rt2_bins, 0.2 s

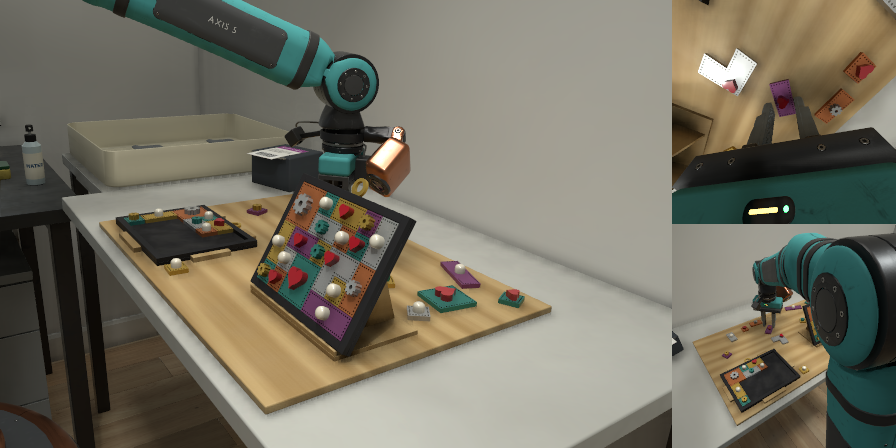R 634 -325 45, 0 0 -100, 86 51 0, 29. Camera -31 -959 354, 68 66 -32, 70 -71 3

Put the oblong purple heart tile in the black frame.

0 128 128 122 128 128 128 188
